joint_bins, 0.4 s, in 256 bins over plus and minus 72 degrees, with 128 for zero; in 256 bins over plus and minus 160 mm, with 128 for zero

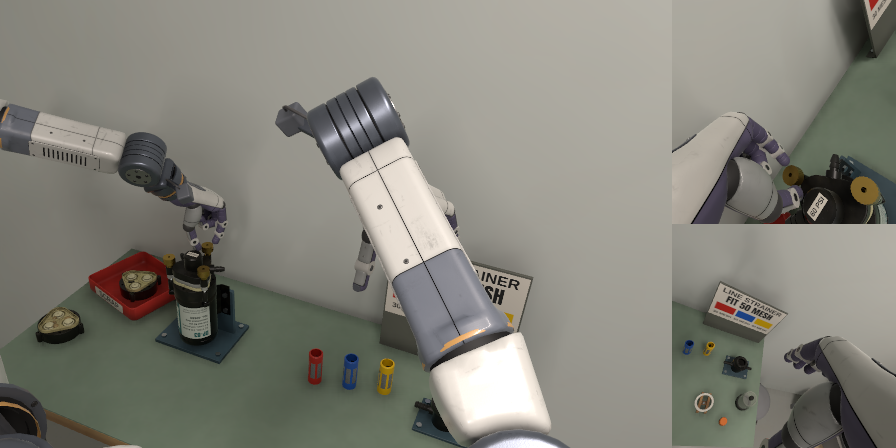R joints 104 53 -69 113 -102 98 -123, 513 -216 474, 0 0 -100, 100 0 0, 96, tips 15 -12 123, 21 106 124, 4 106 125, -13 107 122, -28 104 102. L joints 102 56 -115 99 66 -47 50, 619 285 215, -1 0 -100, -99 10 1, 13, tips 15 -27 125, 15 -67 125, 7 -43 71, -10 -40 65, -21 -39 59. Torso joints 763. Camera 13 -544 875, 66 55 -52, 67 -74 6

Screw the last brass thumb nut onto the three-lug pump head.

128 128 128 128 128 128 128 255 128 128 128 128 128 128 128 128 128 128 128 128 128 128 128 125 109 132 123 119 76 207 33 128 128 128 128 128 128 128 128 130 128 128 128 128 128 128 126
